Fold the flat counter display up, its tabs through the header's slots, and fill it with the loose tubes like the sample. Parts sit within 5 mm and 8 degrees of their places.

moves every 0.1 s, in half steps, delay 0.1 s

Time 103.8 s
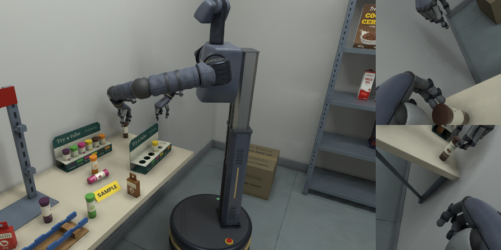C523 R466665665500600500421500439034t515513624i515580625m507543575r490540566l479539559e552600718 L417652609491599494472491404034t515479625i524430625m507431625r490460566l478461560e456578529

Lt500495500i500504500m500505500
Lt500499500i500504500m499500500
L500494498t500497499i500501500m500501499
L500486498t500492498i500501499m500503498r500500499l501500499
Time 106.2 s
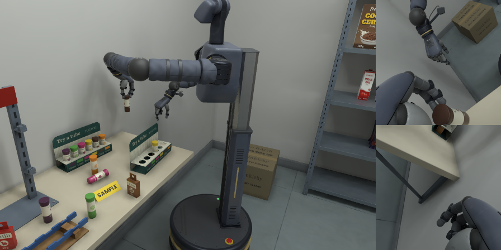C523 R466665665500600500421500439034t515513624i515580625m507543575r490540566l479539559e552600718 L423607603490599497446492416027t515475624i524433625m507434625r490457556l478458551e455556521

L557458449500526498500
L570480438500524498500
L576494430500524498500
L580500428500526498500
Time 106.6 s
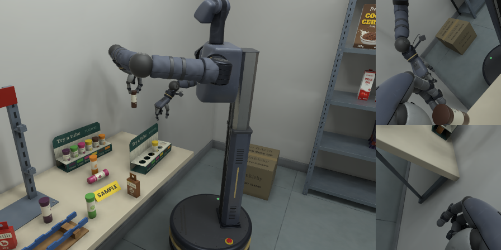C523 R466665665500600500421500439034t515513624i515580625m507543575r490540566l479539559e552600718 L436599591490599499431492428027t515475624i524433625m507434625r490457556l478458551e458550510

L582502429498526498500
L582502431498526498500
L580506430498526498500
L572520436500526498500
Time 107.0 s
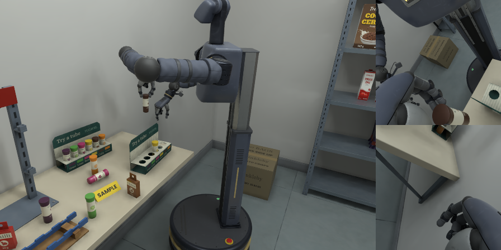C523 R466665665500600500421500439034t515513624i515580625m507543575r490540566l479539559e552600718 L454600576490600500418492443027t515475624i524433625m507434625r490457556l478458551e466551495

L561538445500526498500
L551562457498524498500
L540578466498524498500
L527586476498522498500
